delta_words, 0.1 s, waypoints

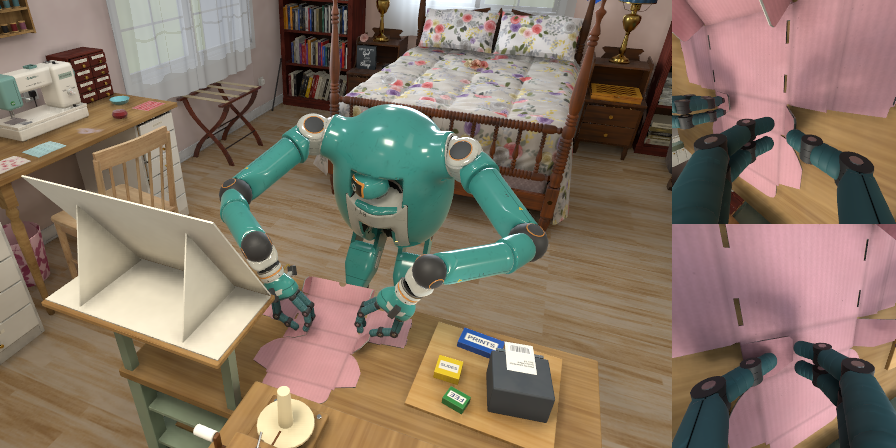R -84 857 917, 42 89 -17, 84 -45 -29, 17, tips 0 -16 143, 12 18 146, -12 18 147. L 86 824 864, -49 86 15, 81 51 -28, 12, tips 0 11 141, 12 -18 146, -12 -18 147. Base. Camera 884, 0 52 85, 100 -1 0

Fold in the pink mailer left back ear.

R right 1 down 23 away 3 tipaway 1 open 32t500468507i500500500m500500500 L left 9 down 7 away 2 tipaway 1 tipleft 1 close 7t500493498i500500500m500500500 B500500500
